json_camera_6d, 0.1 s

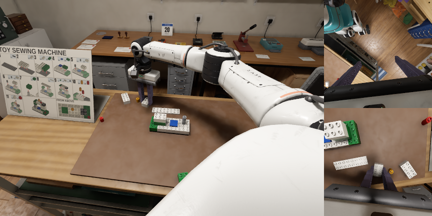R -75 -34 742, 0 73 68, -91 -28 31, 30. L -454 171 -41, 0 73 68, -73 46 -50, 128. Base. Head -43 43. Camera 1372, 0 -73 -68
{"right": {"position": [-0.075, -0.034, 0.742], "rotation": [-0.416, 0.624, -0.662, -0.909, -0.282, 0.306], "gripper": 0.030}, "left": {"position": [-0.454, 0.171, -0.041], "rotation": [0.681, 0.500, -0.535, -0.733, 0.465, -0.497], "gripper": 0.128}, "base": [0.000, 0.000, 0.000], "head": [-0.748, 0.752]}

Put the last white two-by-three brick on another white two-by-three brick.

{"right": {"position": [-0.074, -0.049, 0.725], "rotation": [-0.440, 0.616, -0.653, -0.898, -0.299, 0.323], "gripper": 0.020}, "left": {"position": [-0.454, 0.171, -0.041], "rotation": [0.681, 0.501, -0.535, -0.733, 0.465, -0.497], "gripper": 0.128}, "base": [0.000, 0.000, 0.000], "head": [-0.748, 0.752]}
